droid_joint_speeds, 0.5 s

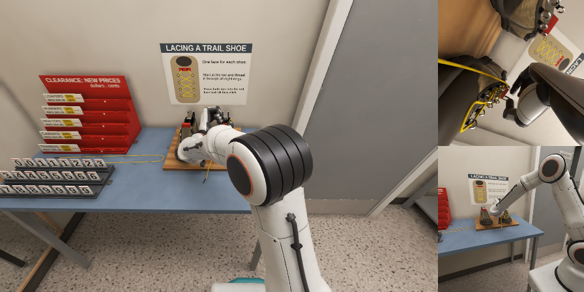R joints -30 24 106 -139 74 32, 761 121 154, 54 -84 -3, 84 53 9, 4, tips 24 48 155, 25 86 156, 9 61 105, -14 57 93, -31 56 83. Torso joints 309. Base. Camera 27 159 587, 78 1 -63, 2 -100 0

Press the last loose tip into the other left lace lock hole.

[-0.24, -0.17, 0.10, 0.15, 0.18, -0.22, 0.98, 0.000, 0.002, 0.000, 0.000, 0.000, 0.000, 0.000, 0.000, 0.000, 0.000, 0.000, 0.000, 0.001, 0.000, 0.002, 0.000, 0.000, 0.000, 0.000]
